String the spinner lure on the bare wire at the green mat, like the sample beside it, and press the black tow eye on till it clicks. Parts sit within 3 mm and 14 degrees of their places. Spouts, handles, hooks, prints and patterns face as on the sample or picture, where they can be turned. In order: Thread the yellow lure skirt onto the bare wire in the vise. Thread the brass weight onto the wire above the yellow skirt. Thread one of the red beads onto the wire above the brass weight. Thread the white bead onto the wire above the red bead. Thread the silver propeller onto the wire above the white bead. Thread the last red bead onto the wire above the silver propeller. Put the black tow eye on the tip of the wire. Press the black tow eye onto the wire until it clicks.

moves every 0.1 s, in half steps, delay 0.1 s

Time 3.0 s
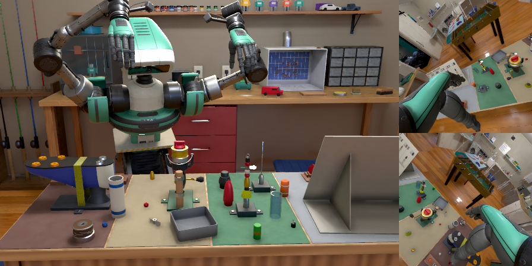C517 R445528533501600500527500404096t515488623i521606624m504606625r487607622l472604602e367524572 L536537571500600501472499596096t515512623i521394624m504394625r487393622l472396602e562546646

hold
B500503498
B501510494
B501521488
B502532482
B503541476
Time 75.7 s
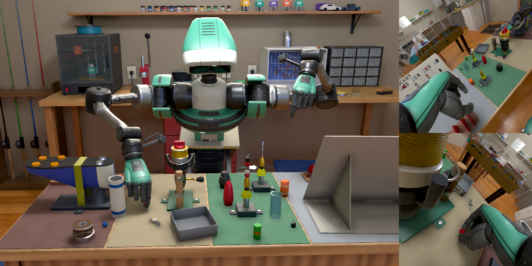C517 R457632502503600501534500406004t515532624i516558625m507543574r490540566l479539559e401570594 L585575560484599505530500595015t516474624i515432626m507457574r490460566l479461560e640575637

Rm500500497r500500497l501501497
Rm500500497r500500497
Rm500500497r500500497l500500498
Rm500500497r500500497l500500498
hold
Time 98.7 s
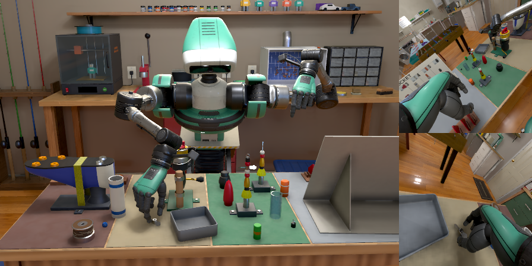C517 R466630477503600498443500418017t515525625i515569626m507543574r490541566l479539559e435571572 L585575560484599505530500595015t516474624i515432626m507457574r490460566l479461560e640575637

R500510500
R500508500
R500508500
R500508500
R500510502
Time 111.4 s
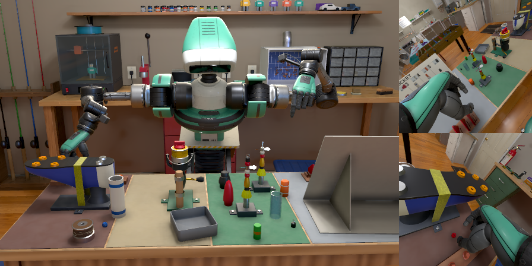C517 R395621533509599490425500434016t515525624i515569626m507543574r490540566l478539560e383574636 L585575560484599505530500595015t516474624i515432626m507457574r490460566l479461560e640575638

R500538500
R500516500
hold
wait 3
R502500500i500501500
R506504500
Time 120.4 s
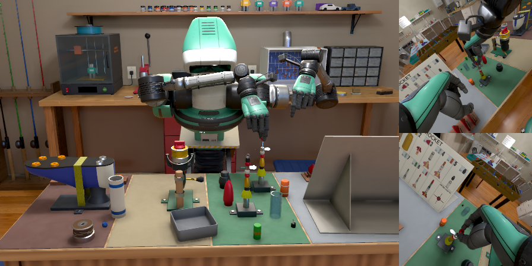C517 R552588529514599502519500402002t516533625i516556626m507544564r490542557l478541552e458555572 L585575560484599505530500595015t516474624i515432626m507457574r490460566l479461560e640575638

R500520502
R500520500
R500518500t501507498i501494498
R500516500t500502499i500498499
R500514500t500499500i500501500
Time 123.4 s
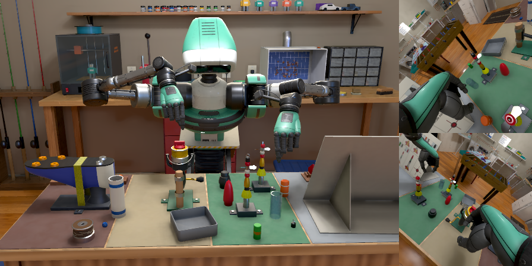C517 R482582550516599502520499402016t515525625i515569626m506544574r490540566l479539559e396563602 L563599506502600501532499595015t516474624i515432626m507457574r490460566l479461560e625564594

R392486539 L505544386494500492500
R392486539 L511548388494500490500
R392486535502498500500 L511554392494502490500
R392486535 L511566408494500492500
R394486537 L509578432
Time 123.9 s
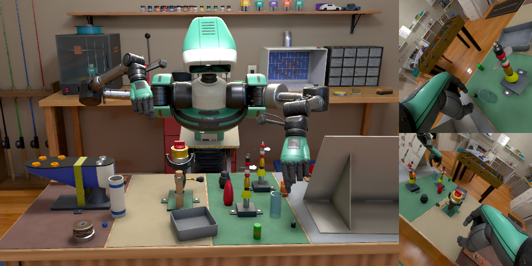C517 R454578559516599503520499402016t515525625i515569626m506544574r490540566l479539559e384568630 L565611479510600498533499594015t516474624i515432626m507457574r490460566l479461560e610566578

R400486537 L506572460496500496500
R408486533 L504554480
R428488525e501516550 L502528492
R450492517
R474496508502498500500 L502502500
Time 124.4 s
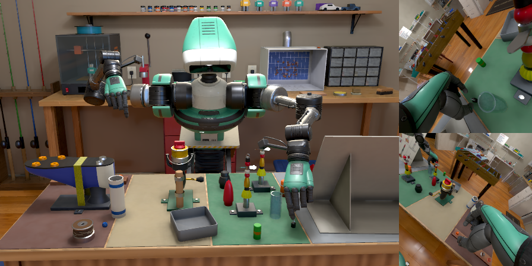C517 R432575567516599503521499402016t515525625i515569626m506544574r490540566l479539559e384572651 L566625471512599496533500594015t516474624i515432626m507457574r490460566l479461560e602573573

L502500500e502492502
R498500500
hold
hold
hold
hold
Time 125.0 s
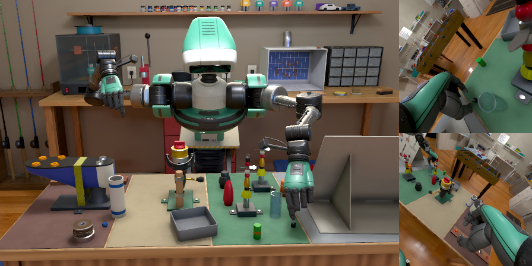C517 R430575568516599504521500402016t515525625i515569626m506544574r490540566l479539559e384573653 L566625471512599496533500594015t516474624i515432626m507457574r490460566l479461560e602572573

L500504502
L500508502
L502510504
L502510504
L502510504
L500510502
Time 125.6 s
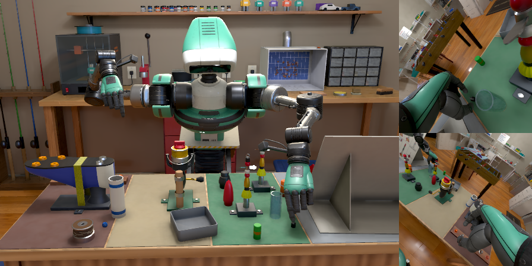C517 R430575568516599504521500402016t515525625i515569626m506544574r490540566l479539559e384573653 L566627472512599496533500594015t516474624i515432626m507457574r490460566l479461560e603573573

L500510502500500502500
L500512502
L500512502
L500510500
L500510500
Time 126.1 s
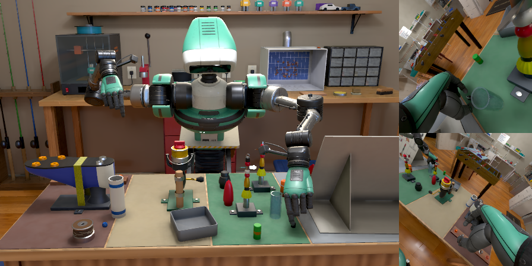C517 R430575568516599504521500402016t515525625i515569626m506544574r490540566l479539559e384573652 L566630472511599496533500594015t516474624i515432626m507457574r490460566l479461560e603574574

L500510500
L500512500
L500512500
L500510500
L500508500
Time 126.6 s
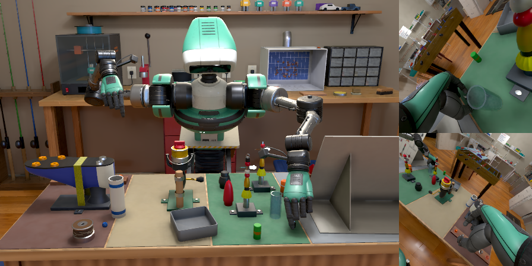C517 R430575568516599504521500402016t515525625i515569626m506544574r490540566l479539559e384573652 L566633472511599496533500594015t516474624i515432626m507457574r490460566l479461560e603576573

L500506500
L500500500
Lt499500500
hold
hold
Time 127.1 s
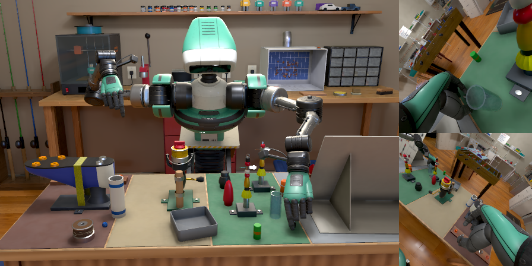C517 R430575568516599504521500402016t515525625i515569626m506544574r490540566l479539559e384573653 L566633472511599496533500594014t515474624i515432625m507457574r490460566l479461560e603576573

hold
Li499499500
hold
L500498502
L502498500i500501500
L502496500t500496500i500505500
hold
Li501506500
Lt501496500i501506500
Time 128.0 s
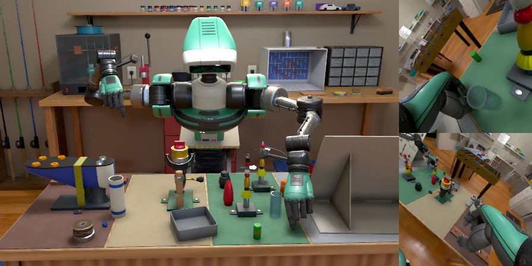C517 R430575567516599504521500402016t515525625i515569626m506544574r490540566l479539559e384573652 L566633472511599496533500594010t515471624i515435626m507457574r490460566l479461560e603576573

L500500500i501506500
Lt500497500i500506500
Lt500497500i501506500
Lt500501500i500502499
Lt501496499i501505498m500500499r500500499l500500499
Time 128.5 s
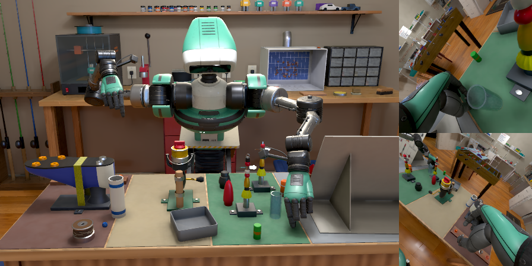C517 R430575568516599504521500402016t515525625i515569626m506544574r490540566l479539559e384573652 L566633472511599496533500594003t515468624i516443626m507457574r490460566l479461560e603576573

Lt501492498i501506497m500500497r500500497l500500497
hold
Li501506498m500500497r500500497l501500497
Lm500500497r500500497l501500498
Lm500500497l501500498
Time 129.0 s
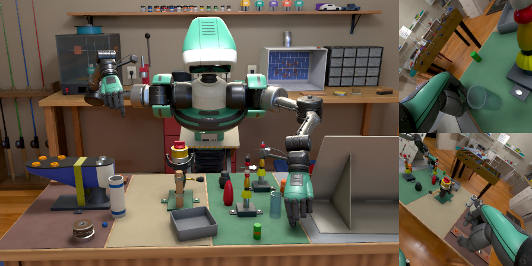C517 R430575568516599504521500402016t515525625i515569626m506544574r490540566l479539559e384573652 L566633472511599496533500594002t515467624i516444625m507457571r490460563l479461557e603576573

Lm500500497r500500497l500500498
hold
Lm500500497r500499498l500499498
L500498500
L500494500
L500488500m500499498r499499499l500499499
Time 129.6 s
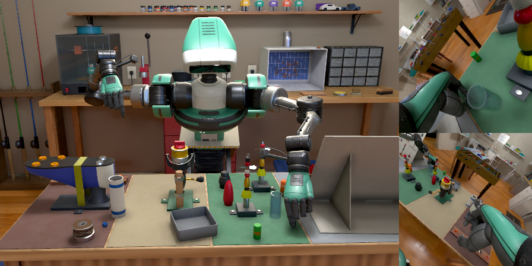C517 R430575568516599504521500402016t515525625i515569626m506544574r490540566l479539559e384573653 L566633472511599496533500594002t515467624i516444625m507457566r491459559l479460553e603576573

L500478502
L500462502
L500432504500502498500
L498412510500508498500
L494414522500518500500
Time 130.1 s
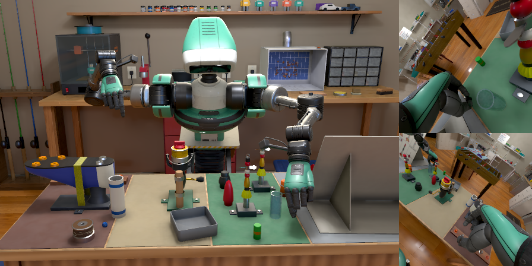C517 R430575567516599504521500402016t515525625i515569626m506544574r490540566l479539559e384573652 L566623472512599496534500594003t515467624i516444625m507455564r490459558l479459552e603573574

L492430534500528500500
L491448542500536500500e530482520
L489460544500540500500
L487470546500542500500
L487476546500542500500
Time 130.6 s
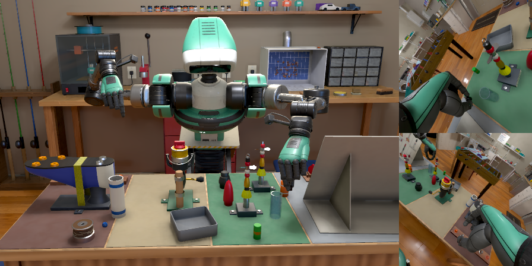C517 R430575568516599504521500402016t515525625i515569626m506544574r490540566l479539559e384573652 L564608481510599492558500582003t515467624i516444625m507455564r490459558l479459552e609568578

L489478546500540500500
L487478546502540500500
L487478546502540500500
L487480546502540500500
L487478546500540500500
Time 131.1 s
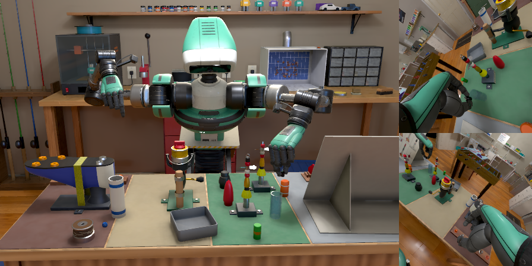C517 R430575568516599504521500402016t515525625i515569626m506544574r490540566l479539559e384573653 L561603492508599490582500557003t515467624i516444625m507455564r490459558l479459552e614569582

L487478546500542500500e508496508
L489478546500542500500e506494506
L489478546502540500500e504496504
L487480546502540500500e502500502
L487478544502540500500e498498498
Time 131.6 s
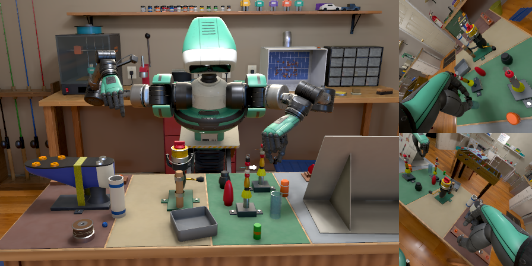C517 R430575568516599504521500402016t515525625i515569626m506544574r490540566l479539559e384573653 L557598503504599488597500525003t515467624i516444625m507455564r490459558l479459552e617569584

L487478544500540500500e498496498
L489478546500540500500e498496498
L489478546500540500500
L489478544502542500500
L487480544502542500500
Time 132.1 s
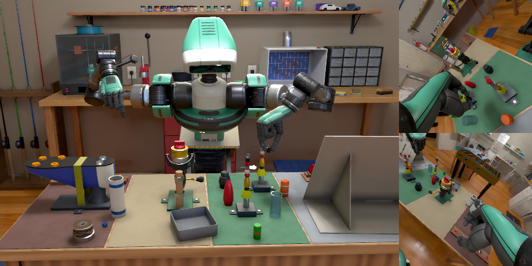C517 R430575568516599504521500402016t515525625i515569626m506544574r490540566l479539559e384573652 L554592514499599487599500490003t515467624i516444625m507455564r490459558l479459552e617568584

L487480544502540500500
L489480542500536500500
L490482538500532500500
L492486528500526500500
L496490518500516500500
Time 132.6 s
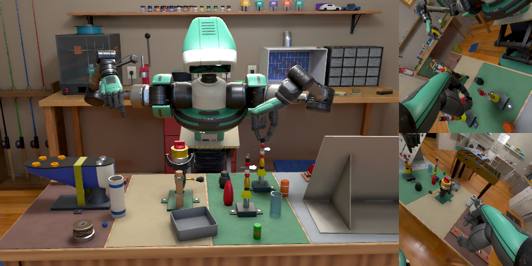C517 R430575568516599504521500402016t515525625i515569626m506544574r490540566l479539559e384573652 L551587525495599488591500459003t515467624i516444625m507455564r490459558l479459552e615568582

L498496508502508500500
hold
hold
hold
hold
L506502510
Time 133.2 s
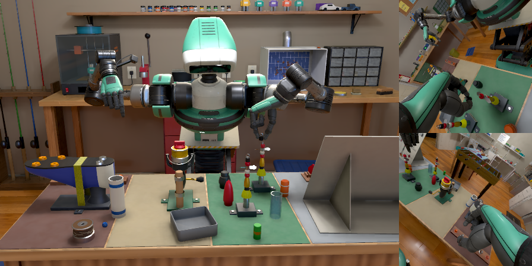C517 R430575568516599504521500402016t515525625i515569626m506544574r490540566l479539559e384573652 L551587526494599490589500454003t515467624i516444625m507455564r490459558l479459552e614568582

L510504520t502492498i501505499r500499499e520498518
L514504526
L512504524
L508504516t501494498i501507498
L504506508
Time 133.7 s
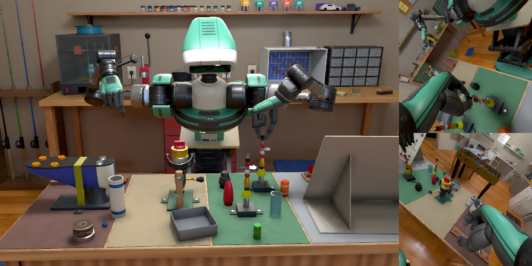C517 R430575568516599504521500402016t515525625i515569626m506544574r490540566l479539559e384573652 L553588531494599489589500454002t516466624i516442626m507456564r490458557l479459552e618568585

L502508502
L500510500
L500510500
L500510500
L500510500
